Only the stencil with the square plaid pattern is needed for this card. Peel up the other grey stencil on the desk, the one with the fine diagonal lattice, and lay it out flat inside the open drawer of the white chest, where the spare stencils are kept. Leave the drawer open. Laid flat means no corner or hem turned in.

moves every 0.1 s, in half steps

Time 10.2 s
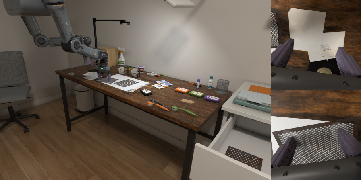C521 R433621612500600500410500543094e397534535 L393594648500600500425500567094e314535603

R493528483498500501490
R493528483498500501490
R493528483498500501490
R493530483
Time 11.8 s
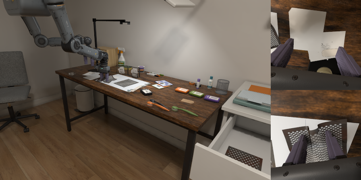C521 R434621612500600501410500543036e397534535 L394594648500600500425500567094e314536603

R489530483498500501490
R489530483496500502490
R490530482496500502490
hold
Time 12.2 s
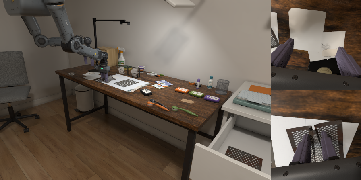C521 R434621612501600501410500543026e397534535 L394594648500600500425500567094e314536603

R496502497500500500500
hold
R497504499
R499504498498500501503
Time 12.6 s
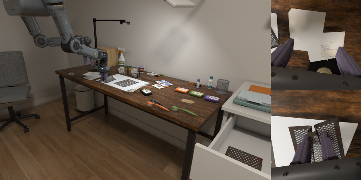C521 R433620612501600501410500543024e397535534 L393594647500600500425500567094e314536603

hold
R498500496500500500504
R498488496
R498472496498500501500
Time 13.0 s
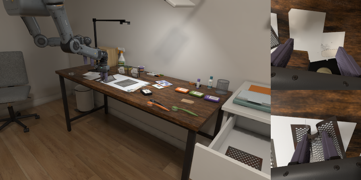C521 R433618612501600501410500543029e396535534 L393594647500600500425500567094e314536603

R499446498498500501497
R500424500498500501500
R500416500
R502418492498502501496
